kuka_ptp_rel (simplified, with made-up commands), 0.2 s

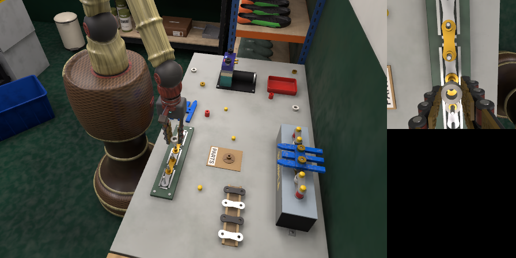R joints 43 7 39 101 1 33 -130, 388 -327 900, 1 1 -100, -100 7 -1, 28. Torso joints 222. Base. Camera 562 -970 1623, -11 69 -72, 99 16 0

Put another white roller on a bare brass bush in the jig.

PTP_REL {A1 0.07, A2 1.57, A3 0.97, A4 -0.64, A5 0.02, A6 -1.91, A7 -0.09}
GRIP(0.0)
